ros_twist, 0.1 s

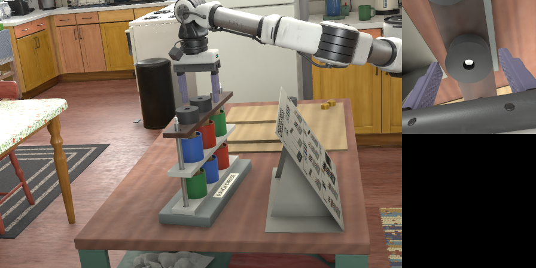R 776 193 1129, 0 0 -100, 99 -14 0, 74. Base. Camera 457 1574 1501, 22 -92 -31, -98 -20 -10

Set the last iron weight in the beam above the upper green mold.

twist: {linear: {x: -0.026, y: -0.123, z: 0.118}, angular: {x: 0.00, y: 0.00, z: 0.00}}
gripper: {position: 0.074}
cmd_vel: {linear: {x: 0.000, y: 0.000}, angular: {z: 0.00}}
